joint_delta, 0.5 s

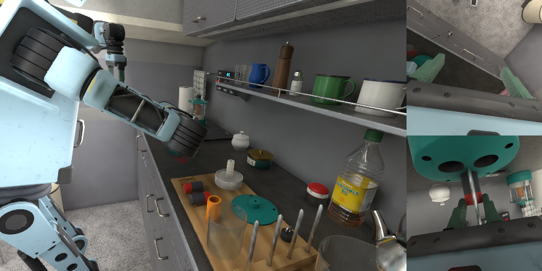R joints 69 30 -84 110 0 -70 79, 546 -61 105, 87 17 -47, -19 98 0, 32. L joints 117 48 -83 131 -70 97 -95, 310 179 288, 0 0 -100, 0 100 0, 110. Torso joints 499. Base. Camera -44 -810 402, 64 70 -32, 75 -66 8

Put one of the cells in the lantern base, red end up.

R478495495477471520510469 B500500500
